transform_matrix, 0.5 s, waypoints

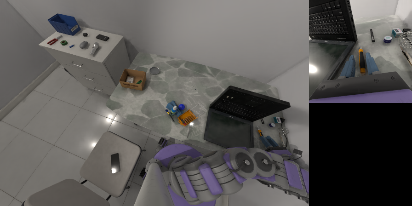R 540 -433 28, 78 51 -37, 55 -84 1, 34. Base. Camera 26 169 797, 38 25 -89, 54 -84 0
matrix: 0.302 0.549 0.779 0.540 0.206 -0.836 0.509 -0.433 0.931 0.007 -0.366 0.028; gripper: 0.034
base: 0.000 0.000 0.000

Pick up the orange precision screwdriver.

matrix: 0.303 0.549 0.779 0.540 0.206 -0.836 0.509 -0.434 0.930 0.006 -0.366 0.015
